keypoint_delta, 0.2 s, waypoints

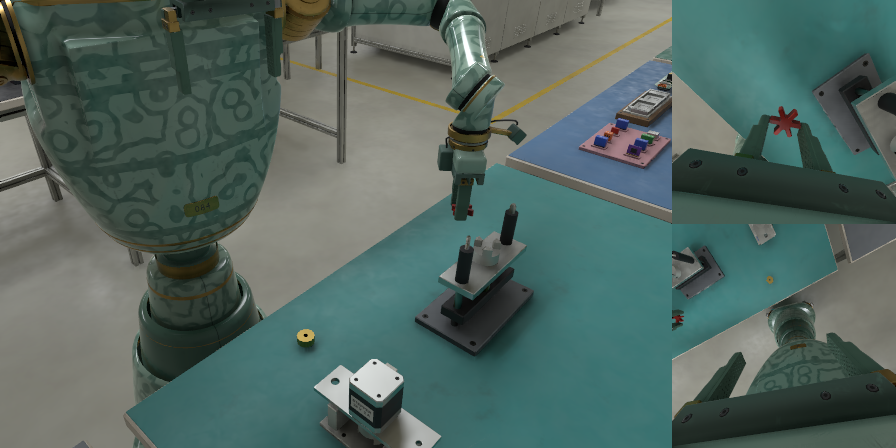R -131 216 665, 0 100 0, -84 0 -54, 110. L 220 506 821, 1 100 -1, -5 -1 -100, 39. Base. Camera 608, 0 55 83, 100 0 0

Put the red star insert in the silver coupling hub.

R500500500 L502453474490501508503500497 B500500500
